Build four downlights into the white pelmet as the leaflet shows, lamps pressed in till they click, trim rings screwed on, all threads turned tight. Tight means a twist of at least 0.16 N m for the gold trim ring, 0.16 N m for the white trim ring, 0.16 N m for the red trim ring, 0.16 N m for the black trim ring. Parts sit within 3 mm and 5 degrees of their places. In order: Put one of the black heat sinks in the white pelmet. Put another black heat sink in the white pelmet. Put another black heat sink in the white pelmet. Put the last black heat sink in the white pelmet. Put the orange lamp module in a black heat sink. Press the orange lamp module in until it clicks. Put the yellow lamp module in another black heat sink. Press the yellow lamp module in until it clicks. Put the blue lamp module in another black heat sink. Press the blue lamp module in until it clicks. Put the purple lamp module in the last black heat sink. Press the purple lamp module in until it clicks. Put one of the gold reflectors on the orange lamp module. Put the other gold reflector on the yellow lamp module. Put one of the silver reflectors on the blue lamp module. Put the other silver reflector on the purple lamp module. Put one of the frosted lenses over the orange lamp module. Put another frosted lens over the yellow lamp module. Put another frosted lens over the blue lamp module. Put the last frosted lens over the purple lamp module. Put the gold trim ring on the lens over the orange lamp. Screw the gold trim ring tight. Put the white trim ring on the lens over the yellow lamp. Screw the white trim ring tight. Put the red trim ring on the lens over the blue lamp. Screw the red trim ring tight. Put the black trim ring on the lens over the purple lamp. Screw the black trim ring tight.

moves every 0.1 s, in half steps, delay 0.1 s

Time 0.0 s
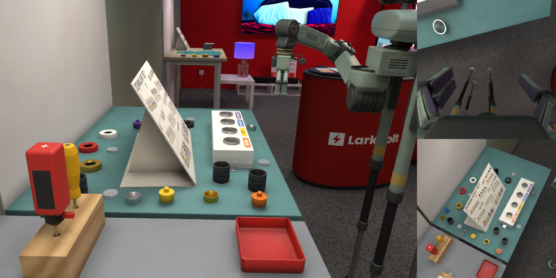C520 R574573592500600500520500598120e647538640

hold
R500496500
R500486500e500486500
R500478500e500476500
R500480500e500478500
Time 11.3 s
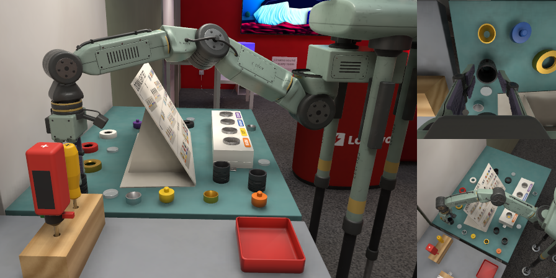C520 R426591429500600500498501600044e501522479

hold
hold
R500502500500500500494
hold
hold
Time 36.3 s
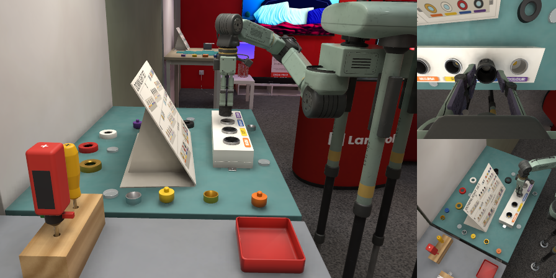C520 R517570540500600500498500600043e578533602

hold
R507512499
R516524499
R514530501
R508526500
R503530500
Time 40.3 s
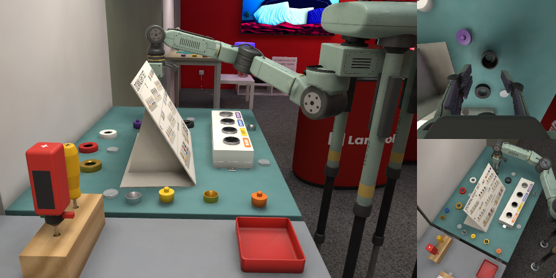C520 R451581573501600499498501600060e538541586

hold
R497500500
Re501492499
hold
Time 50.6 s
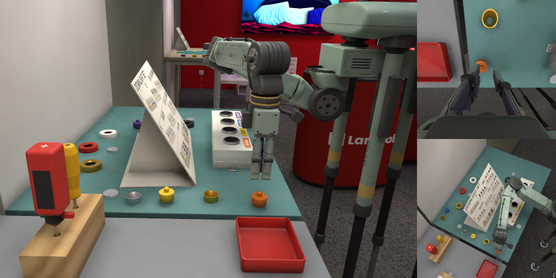C520 R533583426500600500498500600027e511531513

hold
R502518490
R503536483e498508483
R502548482
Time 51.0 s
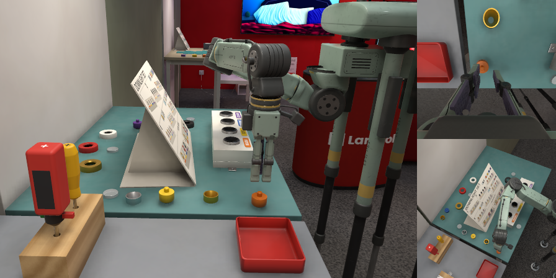C520 R533586425500600500498500600027e511531513

R502544487
R502532493
R501516499
hold
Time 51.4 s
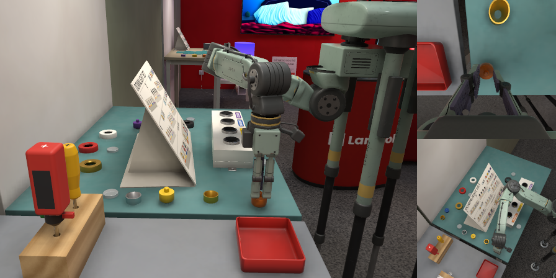C520 R534594423500600500498500600027e510534510

R500500500
hold
R500500500500500500480
hold
hold
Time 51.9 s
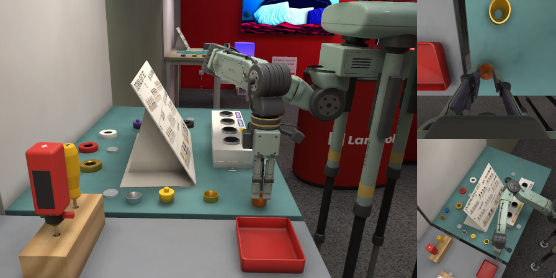C520 R534594423500600500498500600026e510535510

hold
hold
hold
hold
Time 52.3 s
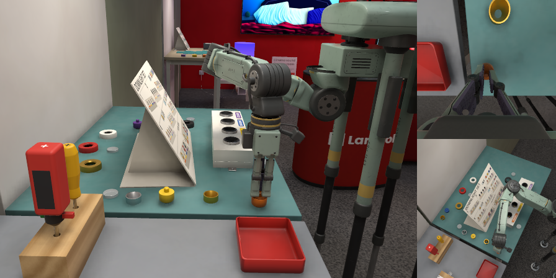C520 R534594423500600500498500600010e510535510

R500500500500500500497
R500500500500500500497
R500500500500500500497
R500500500500500500497
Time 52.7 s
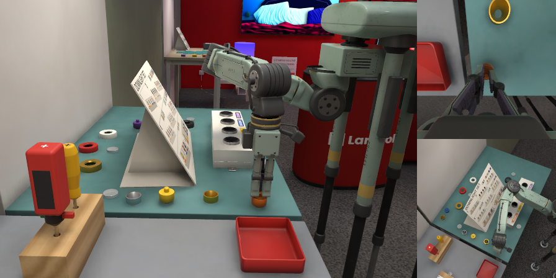C520 R534594423500600500498500600009e510535510

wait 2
R500484503
R497466508
R492456529
R487458553
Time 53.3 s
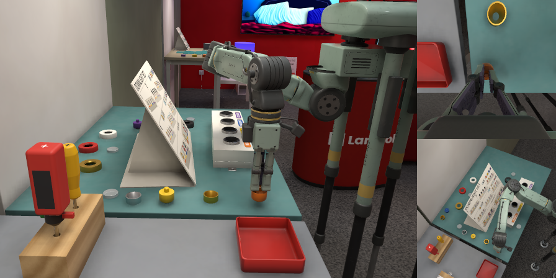C520 R533589424500600500498500600009e511534511

R482460577e505482582
R480460590e509484595
R478462600e513490602
R476466601e516500600
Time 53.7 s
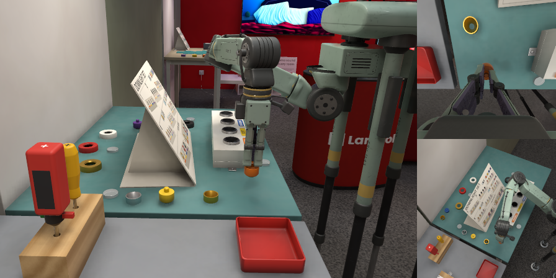C520 R530581440500600500498500600009e512530526

R475470602e522504603
R476470601
R476474604
R476480604
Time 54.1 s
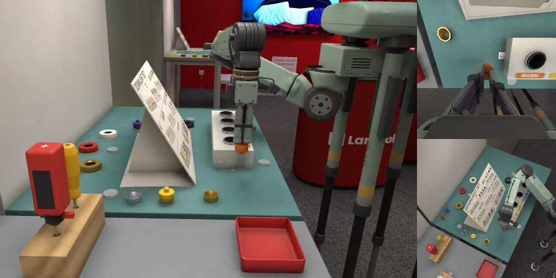C520 R525574461500600499498501600009e516531547

R476486607
R475492602e552512594
R480500587e559492581
R485504566e547494560
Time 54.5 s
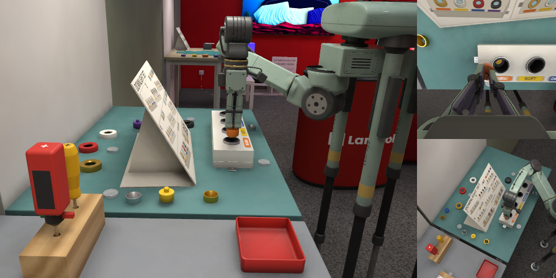C520 R519572482500600499498501600009e524536567

R491504541
R494502522
R497500508
hold
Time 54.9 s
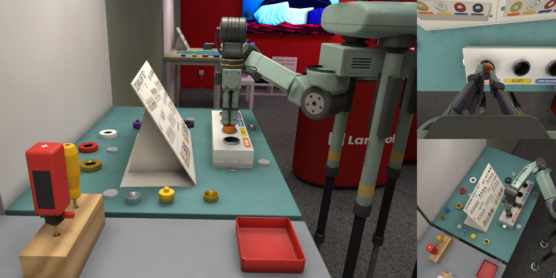C520 R518573490500600500498500600009e531536576

hold
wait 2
R508510500
R514520501
R513526502
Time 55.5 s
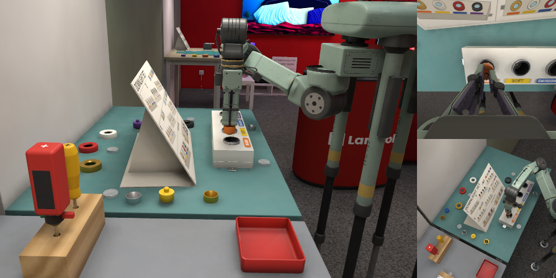C520 R519574490500600500498500600009e531536576

R508524500
R504524502
R503524500
R500526500
